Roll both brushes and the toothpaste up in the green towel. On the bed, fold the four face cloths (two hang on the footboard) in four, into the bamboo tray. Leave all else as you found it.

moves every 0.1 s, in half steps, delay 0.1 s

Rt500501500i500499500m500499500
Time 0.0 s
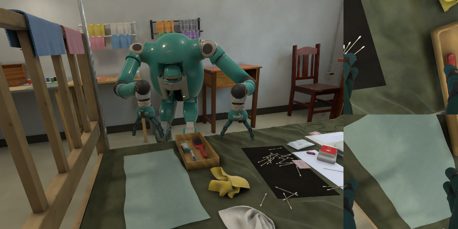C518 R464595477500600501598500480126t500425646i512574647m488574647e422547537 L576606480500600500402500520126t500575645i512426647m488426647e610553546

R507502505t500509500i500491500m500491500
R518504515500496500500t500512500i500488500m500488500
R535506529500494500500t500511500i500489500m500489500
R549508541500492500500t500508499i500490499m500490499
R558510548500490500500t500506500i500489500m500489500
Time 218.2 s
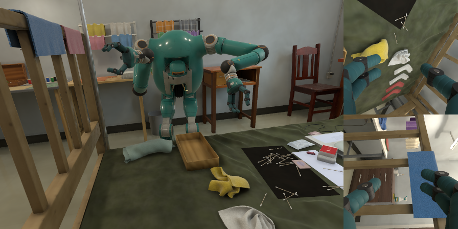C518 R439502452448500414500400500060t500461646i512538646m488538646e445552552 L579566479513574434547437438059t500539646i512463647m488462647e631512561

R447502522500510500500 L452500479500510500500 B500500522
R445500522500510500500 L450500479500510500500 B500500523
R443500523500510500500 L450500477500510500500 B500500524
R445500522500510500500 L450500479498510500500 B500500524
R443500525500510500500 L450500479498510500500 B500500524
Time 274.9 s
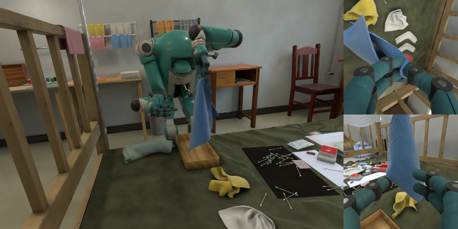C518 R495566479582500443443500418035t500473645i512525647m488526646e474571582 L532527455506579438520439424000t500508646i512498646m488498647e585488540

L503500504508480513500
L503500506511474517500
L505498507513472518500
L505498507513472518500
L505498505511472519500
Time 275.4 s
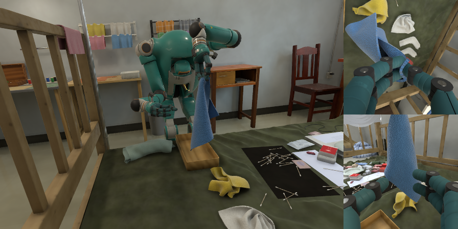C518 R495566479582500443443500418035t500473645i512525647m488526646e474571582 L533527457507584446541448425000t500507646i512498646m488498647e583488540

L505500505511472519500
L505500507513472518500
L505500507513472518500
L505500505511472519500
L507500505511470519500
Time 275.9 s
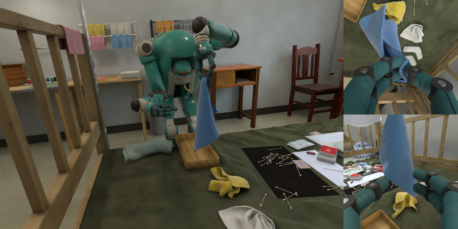C518 R495566479582500443443500418035t500473645i512525647m488526646e474571582 L535527459504591458570468436000t500507645i512498646m488498647e580488539

L507500505510468515500
L505500507508468511500
L505500507507468509500
L507500507507466509500
L505498505507466509500
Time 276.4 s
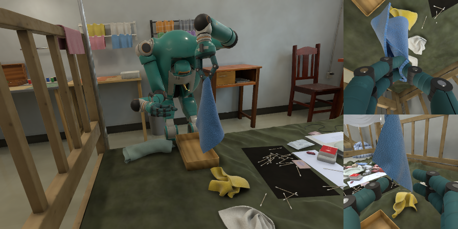C518 R495566479582500443443500418035t500473645i512525647m488526646e474571582 L536527461504594467589482458000t500507645i512498646m488498647e577488539

L505498505507466509500
L505500507507466509500
L507500507507466509500
L507500505507466509500e492492501
L507500505507466509500
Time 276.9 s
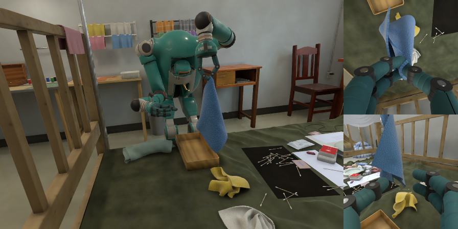C518 R495566479582500443443500418035t500473645i512525647m488526646e474571582 L538527463505597475599492488000t500506645i512498646m488498647e574487539

L507500505507466509500
L505500505507466509500
L505500503505466509500
L505500503505466507500
L505500503503464508500
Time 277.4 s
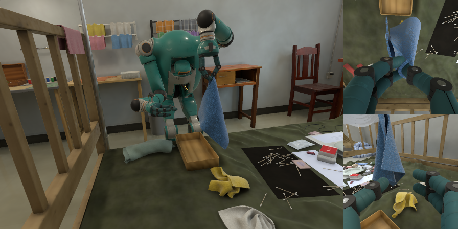C518 R495566479582500443443500418035t500473645i512525647m488526646e474571582 L539527464504598482599499517000t500506645i512499645m488498647e572486539

L504498501501464506500
L506500501501466504500
L505500503501464504500
L503500504501464506500
L502500502501464506500
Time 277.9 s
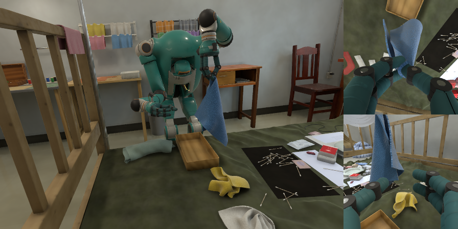C518 R495566479582500443443500418035t500473645i512525647m488526646e473571582 L541527465504599485586504551000t500506645i512499645m488499647e572486539

L504500501501464506500
L505500503501464506500
L505500503501466504500
L504500501501464504500t500473482
L502500502501464506500
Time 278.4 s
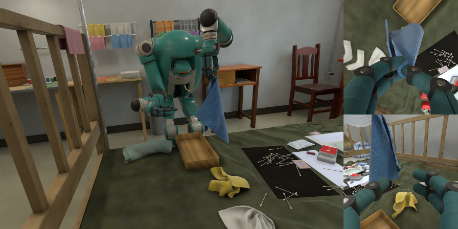C518 R495566479582500443443500418035t500473645i512525647m488526646e474571582 L542527466504599486564508576000t500505645i512498646m488499647e571487538

L502500502501464506500e502494500
L504500501501466506500
L504498501501464506500
L502500502501464506500
L502500500501466504500
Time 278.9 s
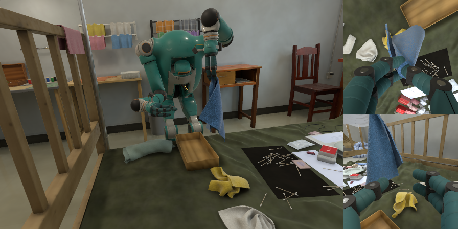C518 R495566479582500443443500418035t500473645i512525647m488526646e474571582 L543526466503599488535510593000t500505645i512499646m488499647e572486539

L502500500501468504500
L502500500501470504500
L502500500501478504500
L500500500500486502500
L500500500500492502500
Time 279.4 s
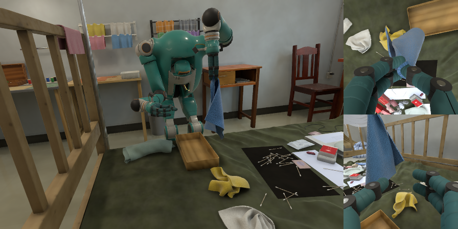C518 R495566479582500443443500418035t500473645i512525647m488526646e474571582 L543527466502599489511510599000t500505645i512499646m488499647e571486539

hold
L500500500500500500500
hold
hold
hold
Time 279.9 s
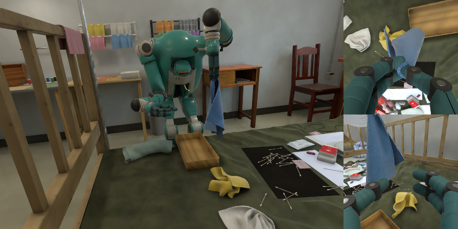C518 R495566479582500443443500418035t500473645i512525647m488526646e474571582 L543527466502599490507510599000t500505645i512499645m488499647e571487538

hold
hold
hold
hold
hold
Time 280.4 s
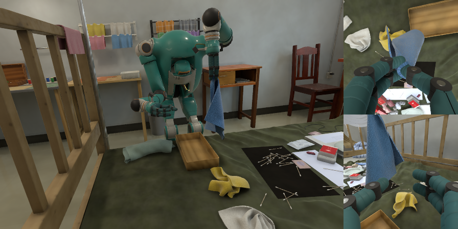C518 R495566479582500443443500418035t500473645i512525647m488526646e474571582 L543527466502599490507510599000t500505645i512499645m488499647e571487538

R504496487498494502500t500502500i500499500m500498500
R510492472497490507500t500504499i500497499
R518488455494484511500t500501500i500499500
R522486444492478515500t500505499i500495499m500496499
R526486444492476515500t500499500i500500501m500500501
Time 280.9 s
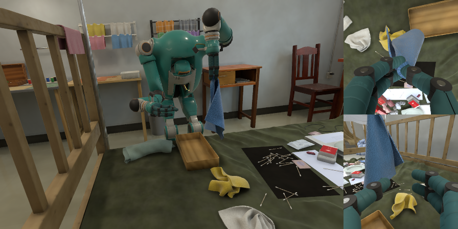C518 R498564472587503451451494413031t500476645i512524646m488524646e468569569 L543527466502599490507510599000t500505645i512499645m488499647e571487538

R529488447492476515500
R533490453492476517500t500498501m500501501
R536492456492476517500i500501500
R537494462492476517500
R538496466492476515500
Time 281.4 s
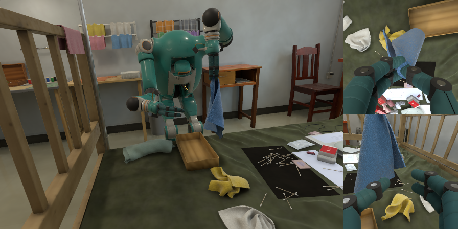C518 R507562459595514472474481405032t500475646i512524647m488524647e461559547 L543527466502599490507510599000t500505645i512499645m488499647e571487538

R540496472492476515500
R541496478492478515500
R544500485494484513500
R547504489497490508500
R551510492
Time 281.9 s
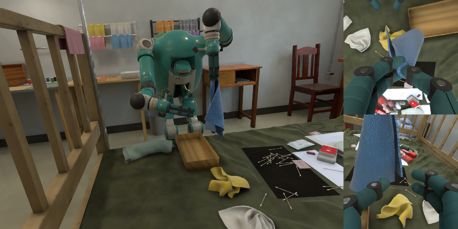C518 R519562453596525489496473404032t500475646i512524647m488524647e463547534 L543527466502599490507510599000t500505645i512499645m488499647e571487538

R552512494
R548514497
R542512496
R532510497
R522506497
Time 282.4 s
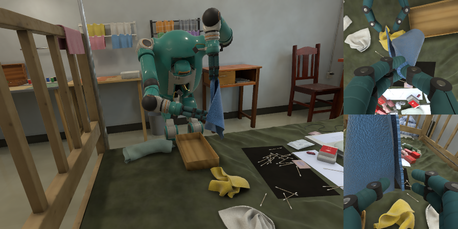C518 R530565452596525490497473404032t500475646i512524647m488524647e467545532 L543527466502599490507510599000t500505645i512499645m488499647e571487538

R510502499
hold
hold
hold
Rt500505500i500495500m500494500
hold
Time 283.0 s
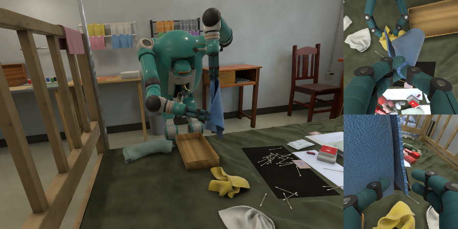C518 R533566452596525490497473404030t500476646i512523647m488523647e469544532 L543527466502599490507510599000t500505645i512499645m488499647e571487538

Rt500505500i500495500m500494500
Rt500505500i500494500m500494500
Rt500505500i500495500m500494500
Rt500505500i500494500m500494500
Rt500505500i500494500m500494500
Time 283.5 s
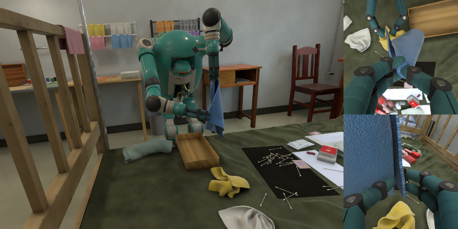C518 R533566452596525489497473404014t500484646i512516647m488515647e469544532 L543527466502599490507510599000t500505645i512499645m488499647e571487538

Rt500505500i500494500m500494500
Rt500505500i500494500m500494500
Rt500505500i500494500m500494500
Rt500505500i500494500m500493500
Rt500506499i500494499m500493499
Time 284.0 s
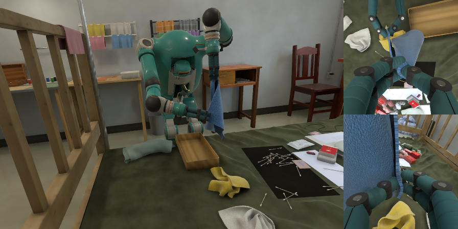C518 R533566452596525489497473404000t500490646i512508648m488507648e469544532 L543527466502599490507510599000t500505645i512499645m488499647e571487538

Rt500507499i500493499
Rt500509496i500493497m500492496
Rt500520489i500484492m500482491
Rt500530481i500476486m500474485
Rt500532479i500474485m500472484
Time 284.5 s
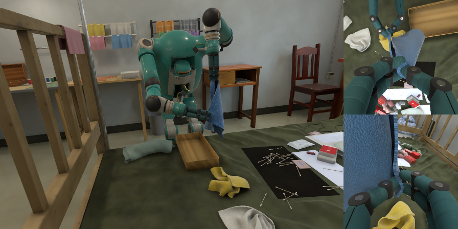C518 R533566452596525489497473404000t500492646i512505647m488505648e469544532 L543527466502599490507510599000t500505645i512499645m488499647e571487538

Rt500531480i500475486
hold
hold
hold
hold
hold
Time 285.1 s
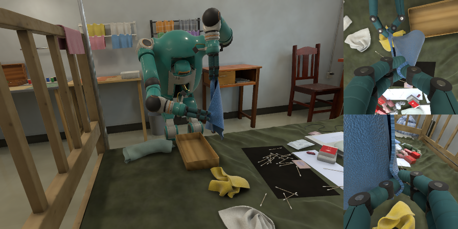C518 R533566452596525489497473404000t500492646i512504647m488504647e469544532 L543527466502599490507510599000t500505645i512499645m488499647e571487538

hold
hold
hold
hold
hold
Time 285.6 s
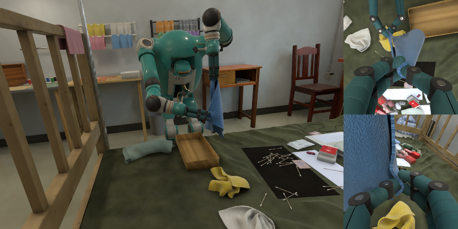C518 R533566452596525489497473404000t500492646i512504647m488504647e469544532 L543527466502599490507510599000t500505645i512499645m488499647e571487538

hold
hold
R492500499499500504500 L496500501500506500500
R481498497497500507500 L492502501498514498500
R471496494493502509500 L486502500496524499500
R463494495492502511500 L484502498496532499500
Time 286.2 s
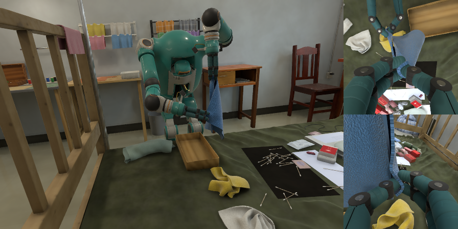C518 R530565451595528489497471404000t500492646i512504647m488504647e467545532 L542527466502599488515511598000t500505645i512499645m488499647e572487538

R457494496492502513500e487510506 L482502499498536498500
R457492494492504515500m500474485 L482504501497534496500
R459492494492504515500 L482504501495534497500
R457492494492502513500 L482504501496536499500
R459492496492502513500 L482502499496536499500
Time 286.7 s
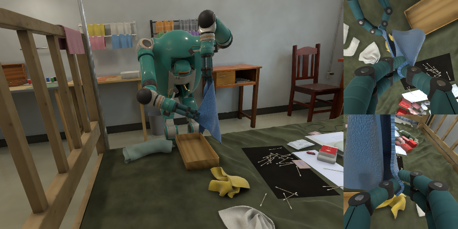C518 R519563450590539483499463407000t500492646i512504647m488504647e462547534 L537528466500599485546514588000t500505645i512500645m488499647e571489538

R459490496492504513500 L480502499496536499500
R459488496492504513500 L478502501495536497500
R459490496492502515500 L480502501495536497500
R459490496492502515500 L480504499496536499500
R459488496492504513500 L480504499496536499500
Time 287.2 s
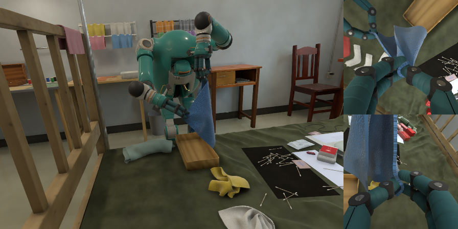C518 R508561448584549478502456410000t500492646i512504647m488504647e456548534 L531528466496598482572515567000t500505645i512500645m488499647e571490538

R461490498492504513500 L480504501495536497500
R459488498492502513500 L480502501493536497500
R461486498492502513500 L480502501491534495500
R461486498492504515500 L480502501491534493500e504498499
R462486500494504515500 L478502501491534493500
